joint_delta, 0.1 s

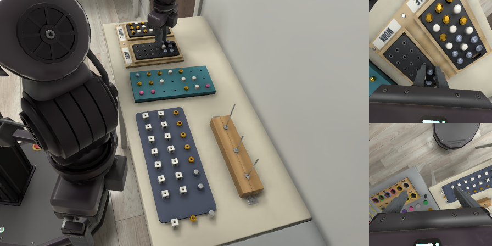R joints -20 126 25 119 -73 29 138, 405 -325 258, 0 0 -100, 0 100 0, 110. L joints 98 64 -122 105 -65 -3 107, 426 329 33, 0 0 -100, 39 92 0, 21. Torso joints 731. Base. Camera 496 -490 693, 4 60 -80, 99 8 12

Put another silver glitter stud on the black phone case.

R501500500500500500500500 L500499500500500500501502 B500500500
